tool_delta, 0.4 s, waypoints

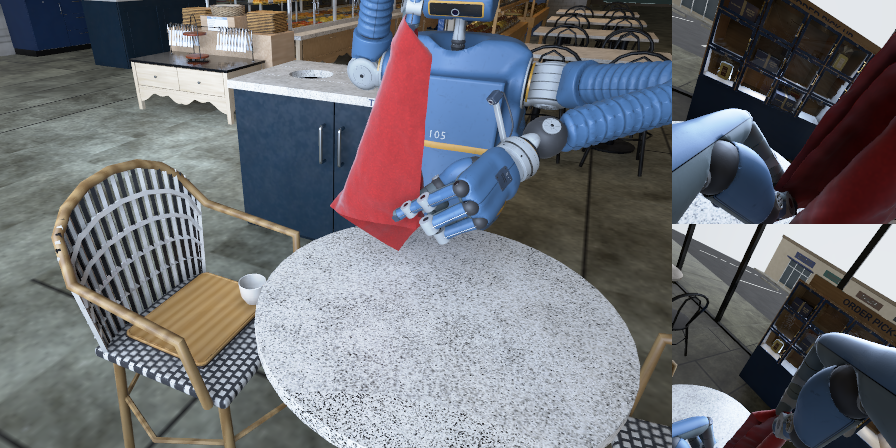R 125 71 863, -3 97 -24, -11 -24 -96, 0, tips 26 64 197, 30 89 199, 11 72 101, -19 70 90. L 139 413 813, -83 53 18, 21 0 98, 0, tips 26 -59 199, 31 -83 200, 11 -70 120, -18 -65 107. Camera 1345, 0 48 88, 100 -1 0

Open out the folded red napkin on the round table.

R500500500t501508498i501492498m500500500r500500500 L499498489t502472490i504527489m500500492r500500492
